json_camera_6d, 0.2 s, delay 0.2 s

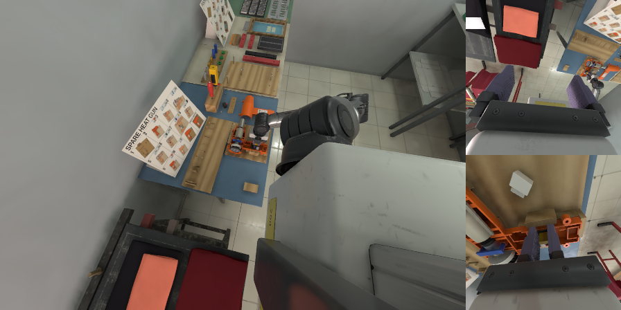R 135 -76 877, 0 41 91, 97 21 -10, 17. L -310 182 133, 0 36 93, 17 -92 36, 94. Base. Head -80 69. Camera 1711, 0 -36 -93
{"right": {"position": [0.135, -0.076, 0.877], "rotation": [0.233, -0.885, 0.402, 0.972, 0.213, -0.097], "gripper": 0.017}, "left": {"position": [-0.310, 0.182, 0.133], "rotation": [-0.985, -0.162, 0.064, 0.174, -0.917, 0.358], "gripper": 0.094}, "base": [0.000, 0.000, 0.000], "head": [-1.396, 1.198]}

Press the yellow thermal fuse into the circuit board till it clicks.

{"right": {"position": [0.135, -0.075, 0.881], "rotation": [0.233, -0.885, 0.403, 0.972, 0.212, -0.096], "gripper": 0.000}, "left": {"position": [-0.310, 0.182, 0.133], "rotation": [-0.985, -0.162, 0.064, 0.174, -0.917, 0.358], "gripper": 0.094}, "base": [0.000, 0.000, 0.000], "head": [-1.394, 1.198]}
